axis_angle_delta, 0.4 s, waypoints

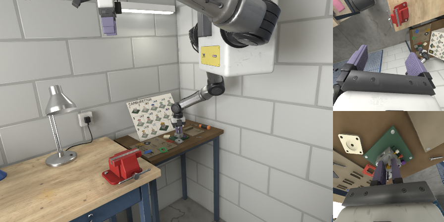R 102 -628 46, 1 0 -100, -100 0 -1, 17. L 448 -30 691, 0 0 -100, 0 -100 0, 94. Base. Camera 385 841 618, -13 -95 -27, -99 16 -6

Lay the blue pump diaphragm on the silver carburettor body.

right position: 1.1 0.8 7.0; rotation: 0.46 -0.80 0.39 0.1; gripper: 5.5
left position: 0.0 -0.1 0.0
base: 0.0 0.0 0.0
